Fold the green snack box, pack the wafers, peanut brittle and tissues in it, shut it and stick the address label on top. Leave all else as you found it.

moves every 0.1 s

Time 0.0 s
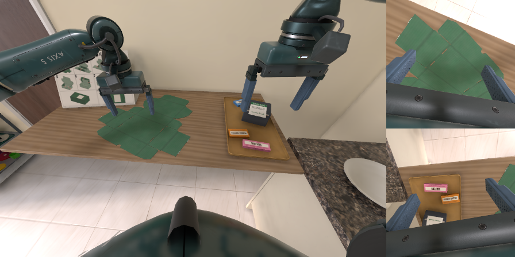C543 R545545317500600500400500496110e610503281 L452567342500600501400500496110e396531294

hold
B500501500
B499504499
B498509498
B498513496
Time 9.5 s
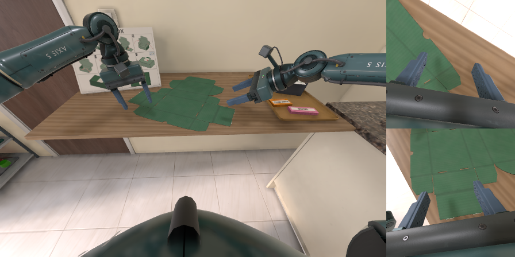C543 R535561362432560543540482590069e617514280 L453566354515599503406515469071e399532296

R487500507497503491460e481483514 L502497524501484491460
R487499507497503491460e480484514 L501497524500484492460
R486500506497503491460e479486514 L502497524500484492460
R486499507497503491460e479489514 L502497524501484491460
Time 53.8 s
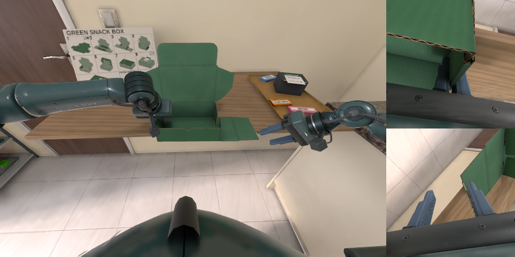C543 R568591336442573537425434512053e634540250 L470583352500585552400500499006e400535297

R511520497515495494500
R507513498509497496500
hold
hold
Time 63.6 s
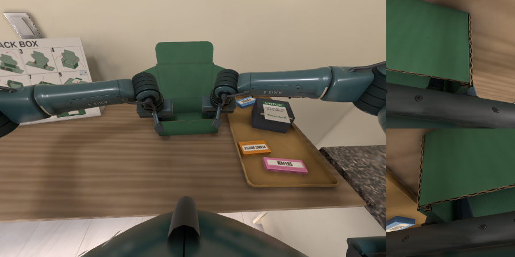C543 R522588365497587549400499497021e590528308 L469588358496587549400499494022e403537300

R496491501 L503495502502501500500
R496476498498500500500 L504479499498501499500
R499461493491500499500 L503463494493499499500
R502455489488501499500 L502454489489498498500
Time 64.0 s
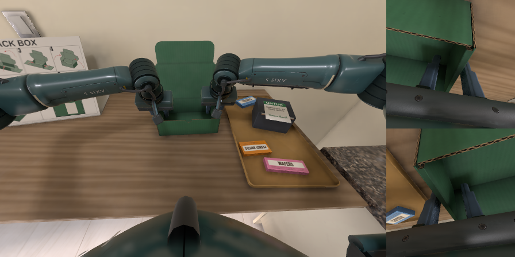C543 R521577363498590544400499497034e589523306 L470579357497590544400499494034e404532299

R504457488488502500524 L501454487487497497494
R513469486491507501500 L498464486488493495500
R522482484494513502500 L494476485490488494500
R526491482496517503500 L492485486492485493500
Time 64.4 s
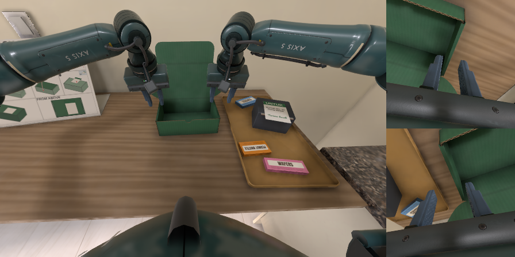C543 R527563357500595531400497508053e592517303 L469563351500596527401505483028e405525299

R526495481496519503500e519494487 L491488487493484493500
R523499481497519502500 L491489490493484492500
R519499480497518502500 L490489494493484492500
R517500479497518503500 L491489498494485493500
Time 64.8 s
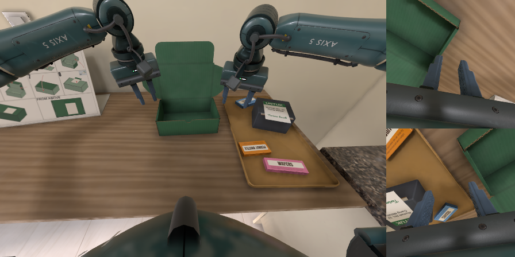C543 R537562348503597526407494536058e600515298 L465557346506598517410513459028e401524296

R516500479497519503500 L490489500494485493500
R515501479497519503500 L490488501493484492500
R514501479497518502500 L490489502493484492500
R515500479497518502500 L490489502493485493500
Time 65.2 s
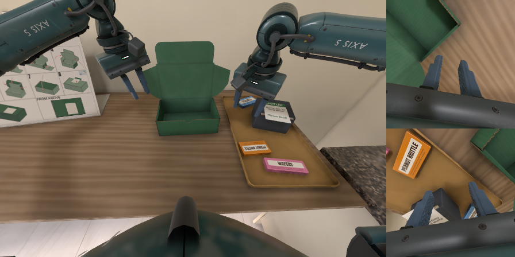C543 R543562338506598520421492561058e606516293 L461552346515598510424518437028e399524294

R515500479497518503500 L490489502494485493500
R515500479497518503500 L490489501494484493500
R514500479497518503500 L490489502493484493500
R514501479497518503500e513500485 L490489503493485492500
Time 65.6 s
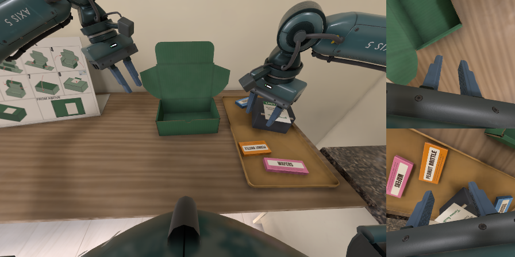C543 R550562329506599514442492581058e613517287 L456547347524597504444518419028e397524293

R515501479497519502500 L491489504494485492500
R515500478496519502500 L493490507494484493500
R515500479497518503500 L495492512494484493500
R515500479497518503500 L497494517493485492500
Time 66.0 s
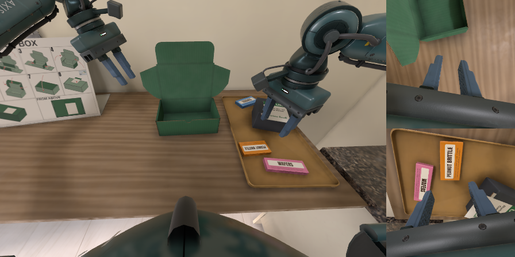C543 R556562319504600508468494594058e619518280 L453542351535594502467514407028e396523292

R514500479497518503500 L498495520493485492500
R514501479497518503500 L500497526494484493500
R515501479497518502500 L503498530494484493500
R515500479497518502500 L504499532494485493500
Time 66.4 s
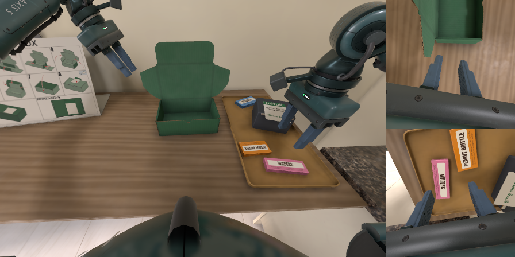C543 R563562310501600503495497600058e625522271 L453541362546589502491507401028e403523297

R513500480497517503500 L503499531494486493500
R508500488498511502500 L502500519497491496500
R503500497 L501500506
hold
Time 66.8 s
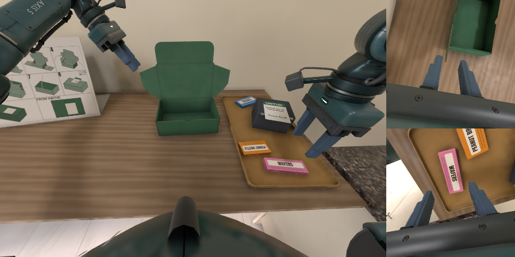C543 R566562304499600500512500599058e628525265 L454540370551586503505501400028e410522300

hold
L500500500500500500500
hold
R499500499
hold
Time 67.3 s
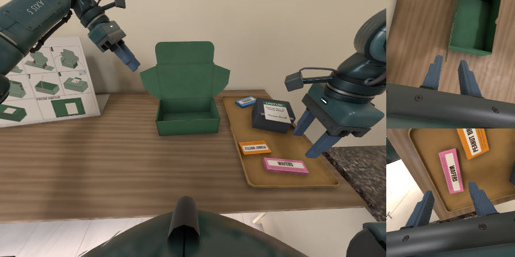C543 R566562304499600500512500599058e628525265 L454540370551586504505501400028e410522300

hold
R500499500
hold
hold
R501523501500500499497
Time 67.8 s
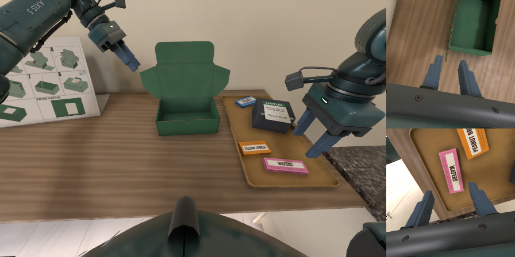C543 R566562304499600500512500599058e628525265 L454540370551586504505501400028e410522300

R501545502500499499500e503510497
R501548502499499500497
R501541501500500500500
R500534500500500500497
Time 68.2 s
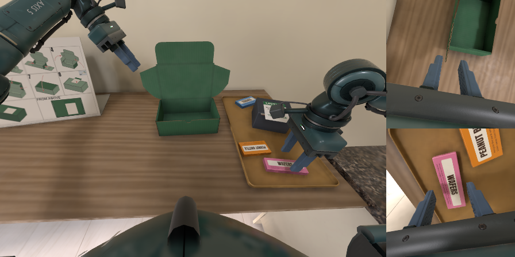C543 R567581305500600499511501599052e629530265 L454541370551586504505501400028e410522300

R500525500
R500513500500500500497
R500504500
R500500500501500500497
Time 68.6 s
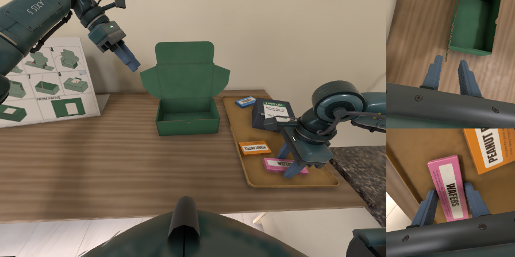C543 R567588305500600499511501599046e630532265 L454541370551586504505501400028e410522300

hold
R500500501500500500497
hold
R500500500500500500497
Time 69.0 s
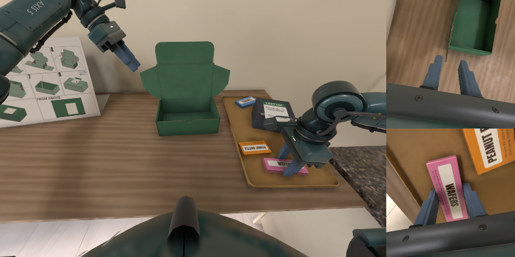C543 R567588305500600500511500599040e630532265 L454541370551586504505501400028e410522300

hold
R500500500500500500497
hold
R500500500500500500497
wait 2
R500477500
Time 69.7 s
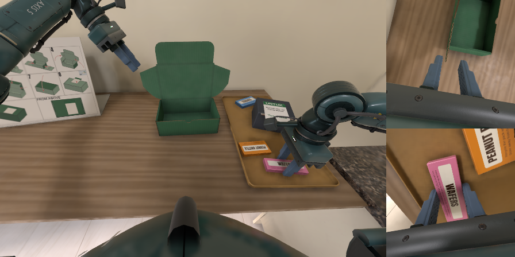C543 R567588305500600500511500599038e630532265 L454541370551586504505501400028e410522300

R500455501
R499448501
R497451502500498500500
R488464508500493500500e488479516
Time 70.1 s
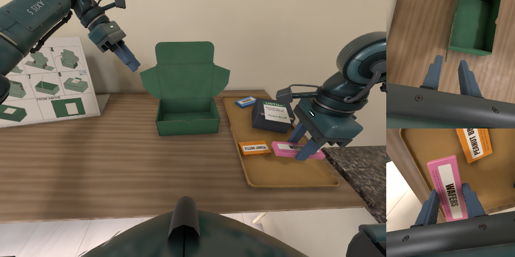C543 R566568306500600500510500600038e628526266 L454541370551586504505501400028e410522300

R478479514499487499500e483476525
R472491518499483499500
R471498520500482500500
R470501520500482501500
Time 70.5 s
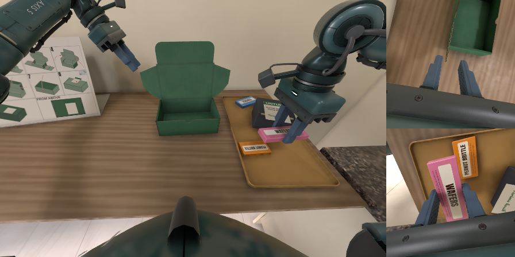C543 R555562313501600500486501599038e620518278 L454540370551586504505501400028e410522300

R470501520500482501500
R470500520500482500500
R470500520500481500500
R470501520500481501500
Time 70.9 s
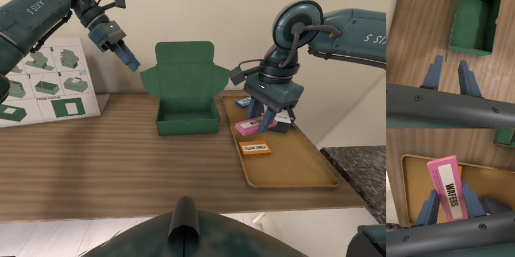C543 R542562322501600499459501591038e608515291 L454540370551586504505501400028e410522300

R470501520500482501500
R470501520500482500500e471495520
R470500520500482500500
R470500519500482501500
